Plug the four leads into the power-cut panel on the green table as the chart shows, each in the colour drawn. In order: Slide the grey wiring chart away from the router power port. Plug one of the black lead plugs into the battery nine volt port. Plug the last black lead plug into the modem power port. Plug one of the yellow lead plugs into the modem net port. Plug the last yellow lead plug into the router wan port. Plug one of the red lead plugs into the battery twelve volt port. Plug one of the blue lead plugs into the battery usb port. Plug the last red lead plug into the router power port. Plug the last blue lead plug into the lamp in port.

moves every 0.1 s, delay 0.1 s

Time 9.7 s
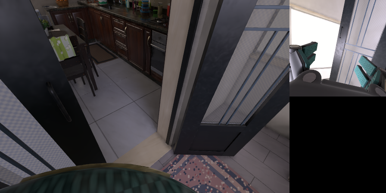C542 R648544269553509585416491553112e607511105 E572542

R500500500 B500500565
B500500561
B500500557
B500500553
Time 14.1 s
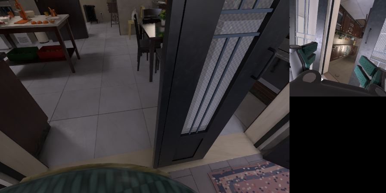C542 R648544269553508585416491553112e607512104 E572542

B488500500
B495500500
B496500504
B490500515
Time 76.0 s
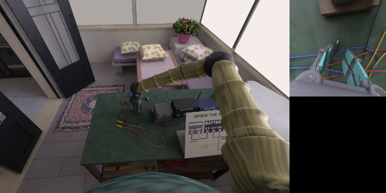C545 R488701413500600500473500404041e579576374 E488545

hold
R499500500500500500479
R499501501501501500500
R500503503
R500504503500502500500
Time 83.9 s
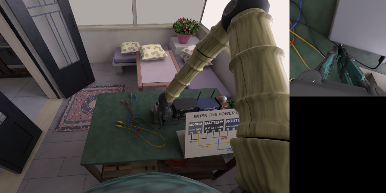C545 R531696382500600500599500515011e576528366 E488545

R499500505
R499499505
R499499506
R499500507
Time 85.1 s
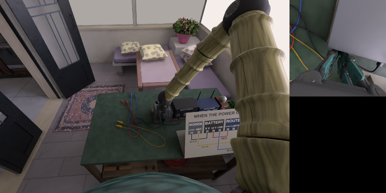C545 R531696385500600500599500515011e577529366 E488545

R500499499500500500514
hold
hold
hold
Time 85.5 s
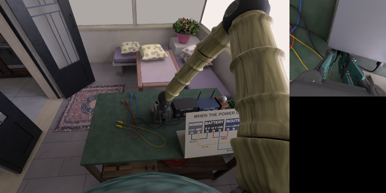C545 R531696385500600500599500515025e577529366 E488545

hold
R499499499
R499496498
R499488496
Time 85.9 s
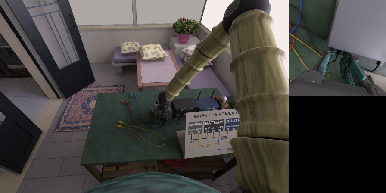C545 R531695385500600500599500515025e577528365 E488545

R497481491
R490477484501499500500e488475491
R484479480503497500500e472471491
R481486483506495501500e464475493
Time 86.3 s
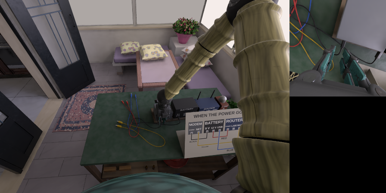C545 R527686379499600503599500517025e571518362 E488545

R481494488508493501500e480490498
R482497490509492502500e504504502
R483497491510492503500e520512503
R478498492513491503500e530523507
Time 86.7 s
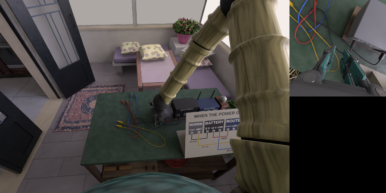C545 R519684374496599516596499528025e570517362 E488545

R471499496517489504500e533534510
R465498500519486505505e525538511
R459499505518483503500e502532512
R451499510516480501513
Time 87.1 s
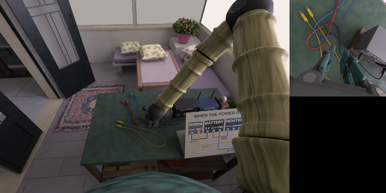C545 R504683374486591539588494547030e577531367 E488545

R446500514511478498500
R447501515504478494503e440490503
R456502514497481491500e440482497
R466503510491484489500e442478491
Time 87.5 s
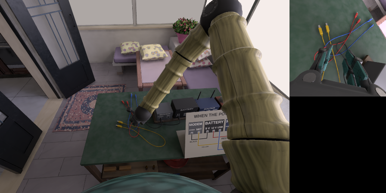C545 R485684380480589541571485569042e560531369 E488545

R473503508489487489500e438477486
R480502506491491492500e446480485
R487501503494494495500e456485486
R493502501494496496500e459488486
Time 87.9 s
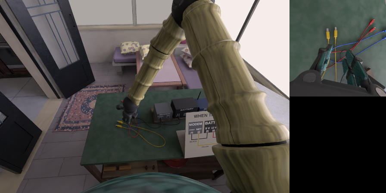C545 R474685383486596524555487583042e531520362 E488545

R493502502495497496500e456489484
R491503504496496496500e465495487
R491502503495496496500e479500493
R491502502495496496500e502508505
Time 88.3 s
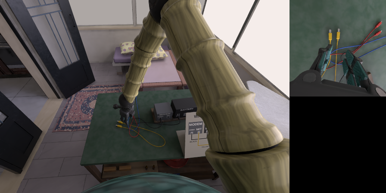C545 R470686385491598516549491587042e516518357 E488545

R492503502495496496500
R489508504493495496500
R480517508491493494500
R478525507491493494500
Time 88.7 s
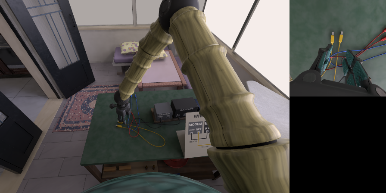C545 R464690387497600505541497591042e527532367 E488545

R484528504495496496500
R492523502499498499500
R497515500
R500508500
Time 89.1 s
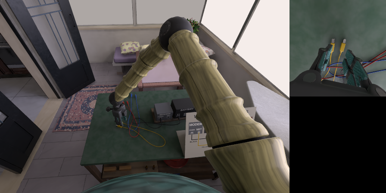C545 R460700388501600499537500593042e528544371 E488545

R500503500
R500501500
hold
R500500500
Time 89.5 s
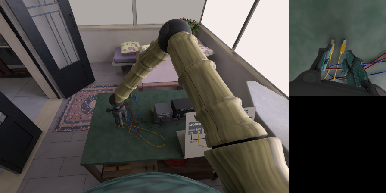C545 R460701388500600500537500593042e527546371 E488545

hold
hold
hold
R500500500500500500479
R500501502500499500500e498501500
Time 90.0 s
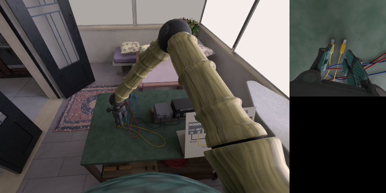C545 R460701388500600500537500593041e527546371 E488545

R500503504500498500500
R500503505500498500500
R500503505500498500500
R501503505501497500500
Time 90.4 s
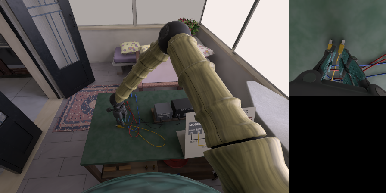C545 R460703390500600500535500594021e527548371 E488545

R500503503
R499504502
R500505501
R500506500
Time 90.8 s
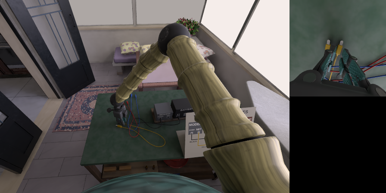C545 R460705391500600500533499594021e527550372 E488545

R500505499
R500505499
R500504499
R500504500
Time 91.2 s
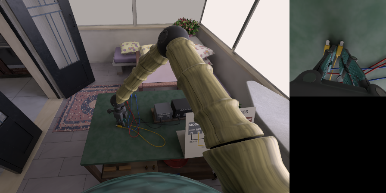C545 R460707391500600500533499594021e526552372 E488545

R500503500
R500502500
R500501500
R500500500
hold
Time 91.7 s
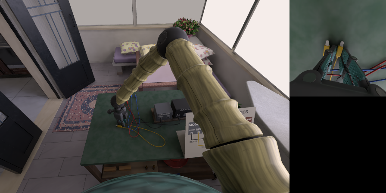C545 R460708391500600500533499594021e526553372 E488545

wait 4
R500499500500500500489
hold
hold
hold
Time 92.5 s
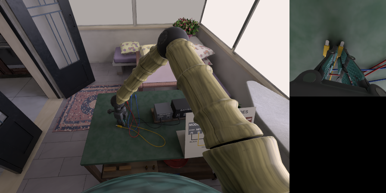C545 R460708391500600500533500594012e526553372 E488545

R500499502
R501499504500500500497
R502500505500500500497
R502500506500500500497
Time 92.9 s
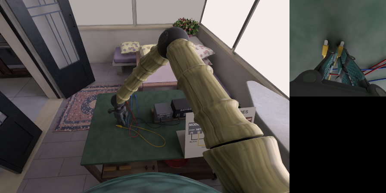C545 R460708392500600500533500594012e527553372 E488545

R501499505500500500497
R501500503500500500507
hold
R500500500
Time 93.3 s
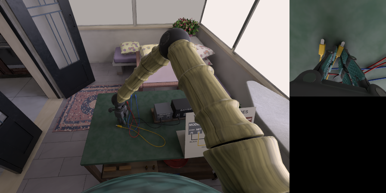C545 R461708394500600500533500594020e529554373 E488545

hold
R500499499501500500500
R499496498506500498500
R498492498512500496500
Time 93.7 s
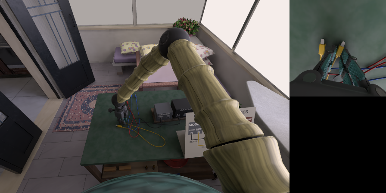C545 R461707393501600504533496594020e525551371 E488545

R497490496515500495500
R498491495514500495500
R500495498509499497500e467485483
R501498500
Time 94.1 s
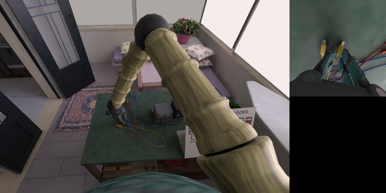C545 R461704393508597523531476592020e505540363 E488545

hold
hold
hold
hold
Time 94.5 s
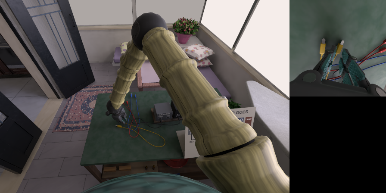C545 R461704393508597523531476592020e505539362 E488545

R500500500
hold
R499500499
hold
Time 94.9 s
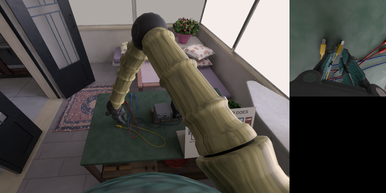C545 R460704393508597523531476592020e504540362 E488545

hold
hold
R500500499501502499500e497501499
R498501497504504498500e494502498
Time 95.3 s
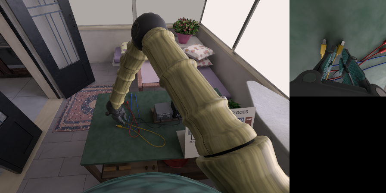C545 R460704392508597523532475591020e503540362 E488545

R497501496506505498500e493504498
R497501496506506498500e495505499
R498501496506506498500e496506500
R498502496505505498500e497507501
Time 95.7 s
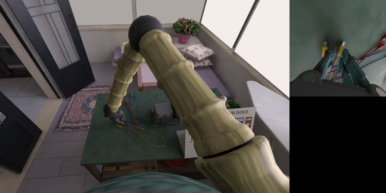C545 R459704391514594531539466586020e501542361 E488545

R499502497e498506501
R499503499
R500504500
R500504500
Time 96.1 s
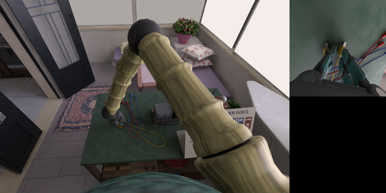C545 R459706390516593532540464584020e501544362 E488545

R500500500
hold
hold
hold
hold
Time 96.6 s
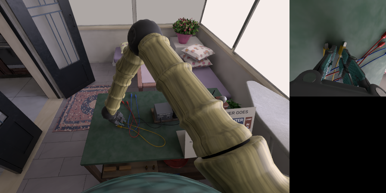C545 R459706390516593532540464584020e501544362 E488545

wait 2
R501500502
R503501505
R504502507499500500500
R504503507497500501500
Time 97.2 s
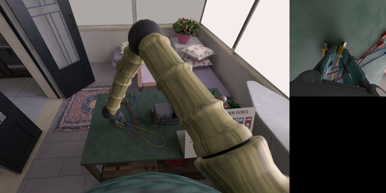C545 R459706392516593532540464584020e502544363 E488545

R504505507494500503500
R503506506491500504494
R502505503488500505500
R501502501488500505500
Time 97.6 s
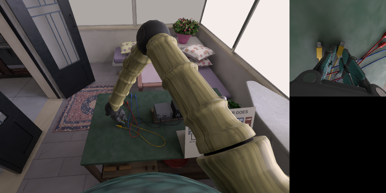C545 R461707394511597523541474587020e514548368 E488545

R501499501492500504500
R501500501495500503500
R500502502493500503490
R501505503490500504500
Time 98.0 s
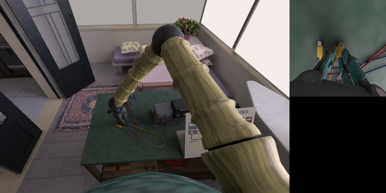C545 R461707394506599512543486589019e522551371 E488545

R502508504492500505504
R503510504495501503500
hold
hold
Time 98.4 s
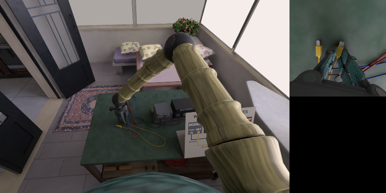C545 R461708395500600499543501590017e535559375 E488545

R500506501501500500500
hold
hold
R501503501501500500510
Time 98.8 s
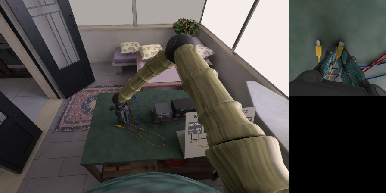C545 R461708396500600499543501590017e535559375 E488545

R501500502501500500505
hold
R500500500501500500500
hold
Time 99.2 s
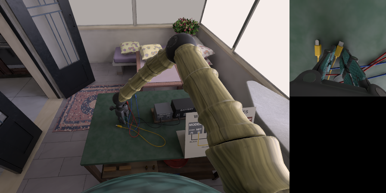C545 R462708396500600500543500590022e536559375 E488545

hold
hold
R500500500500500500478
hold
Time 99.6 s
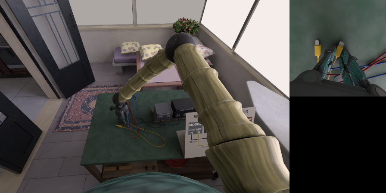C545 R462708396500600500543500590018e535558375 E488545

R500501500
hold
hold
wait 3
R500491499
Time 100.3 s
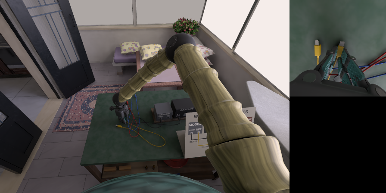C545 R462708396500600500543500590014e535559375 E488545

R502481499501500500500
R506472497503502501500e506468495
R510468494505504503500e507461493
R512472493507506505500e502457490
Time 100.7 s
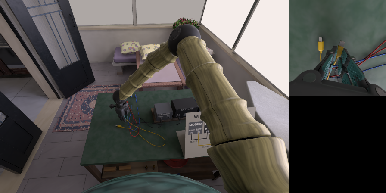C545 R464697395498600505546496589014e538546373 E488545

R512480493508507506500e492458487
R513484493509507506500e485460485
R513485493509507506500e497470489
R514487492509507507500e520487498
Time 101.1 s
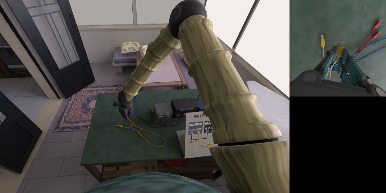C545 R470689392490598520556489582014e535529367 E488545

R515491493508507507500e541504506
R516493494509507508500e551514509
R515494494509507508500
R517493491509508508500
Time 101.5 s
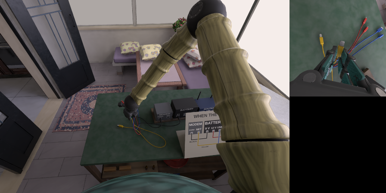C545 R477686388482592534566486574014e555534370 E488545

R529493485508512509500
R541494480505517510500
R549497478500519508500e569525493
R551500477494519505500e559513489
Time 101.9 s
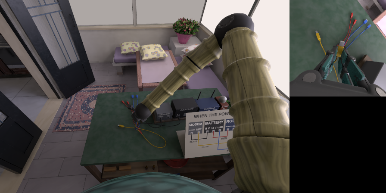C545 R490683381479587544580489559014e576542370 E488545

R549500479485519499500e538490486
R545499484478517495500
R536498491476514494500
R529495498478511494500e495468491
